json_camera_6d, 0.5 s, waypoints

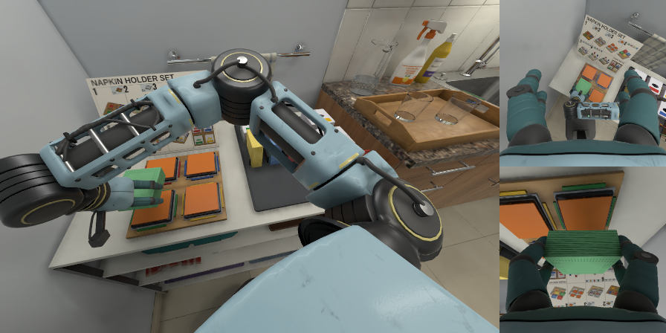R -286 74 419, -11 21 97, -99 9 -13, 90, tips 18 -53 133, 19 53 133, -19 53 133, -19 -53 133. L -282 -218 48, -37 11 92, 77 -51 37, 112, tips 19 66 131, 19 -66 131, -19 -66 131, -19 66 131. Base. Head -41 49. Camera 503, 0 -66 -75
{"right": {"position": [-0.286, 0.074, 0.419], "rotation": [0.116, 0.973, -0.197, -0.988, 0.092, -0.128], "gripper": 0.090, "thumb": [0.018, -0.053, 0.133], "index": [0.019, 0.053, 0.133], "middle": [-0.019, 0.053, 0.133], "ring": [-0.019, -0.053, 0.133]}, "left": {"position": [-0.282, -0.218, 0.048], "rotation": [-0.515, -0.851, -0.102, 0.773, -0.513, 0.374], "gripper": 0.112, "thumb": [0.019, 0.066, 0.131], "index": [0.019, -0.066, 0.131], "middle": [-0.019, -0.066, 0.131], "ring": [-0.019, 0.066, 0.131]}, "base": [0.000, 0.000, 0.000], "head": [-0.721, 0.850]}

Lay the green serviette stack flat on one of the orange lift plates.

{"right": {"position": [-0.294, 0.102, 0.441], "rotation": [0.173, 0.974, -0.147, -0.978, 0.153, -0.138], "gripper": 0.076, "thumb": [0.018, -0.042, 0.134], "index": [0.019, 0.033, 0.134], "middle": [-0.019, 0.031, 0.134], "ring": [-0.019, -0.030, 0.134]}, "left": {"position": [-0.282, -0.218, 0.048], "rotation": [-0.515, -0.851, -0.103, 0.773, -0.513, 0.373], "gripper": 0.112, "thumb": [0.019, 0.066, 0.131], "index": [0.019, -0.066, 0.131], "middle": [-0.019, -0.066, 0.131], "ring": [-0.019, 0.066, 0.131]}, "base": [0.000, 0.000, 0.000], "head": [-0.721, 0.850]}
